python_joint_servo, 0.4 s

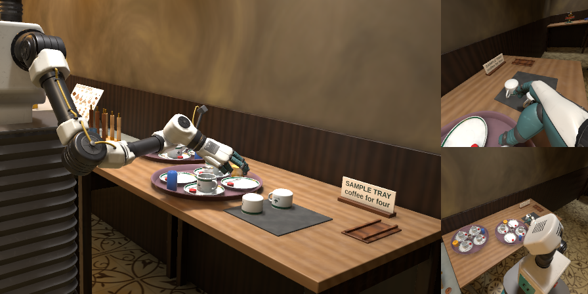R joints -4 40 102 -5 -58 118, 491 -504 919, 70 10 -70, 14 -99 0, 88, tips 15 -5 124, 23 98 125, 6 98 125, -10 40 66, -22 39 60. Torso joints 369. Base. Camera -601 -1552 1320, 69 69 -22, 72 -69 5
arm.servo_j([-0.068, 0.704, 1.786, -0.089, -1.017, 2.052])
arm.gripper.move(0.088)
arm.move_thumb(0.015, -0.005, 0.124)
arm.move_index(0.023, 0.098, 0.125)
arm.move_middle(0.006, 0.098, 0.125)
arm.move_ring(-0.010, 0.040, 0.066)
arm.move_little(-0.022, 0.039, 0.060)
torso.move(0.369)
base.move(0.000, 0.000, 0.000)

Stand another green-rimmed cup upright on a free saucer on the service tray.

arm.servo_j([-0.067, 0.702, 1.786, -0.090, -1.018, 2.051])
base.move(-0.020, -0.060, 0.000)
